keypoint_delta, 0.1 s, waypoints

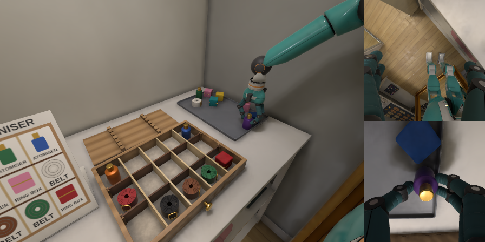R 292 429 612, 1 100 -1, 65 -2 -76, 32, tips 0 -24 145, 12 25 147, -12 25 147. L -155 261 -150, -1 100 0, 17 0 99, 126, tips 0 75 145, 12 -74 147, -12 -74 147. Base. Camera 1323, -1 58 81, 100 2 0

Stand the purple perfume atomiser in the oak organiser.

R497477497509500490491500511t500511497i500492498m500492498 L499500500502500500502500500 B499500500
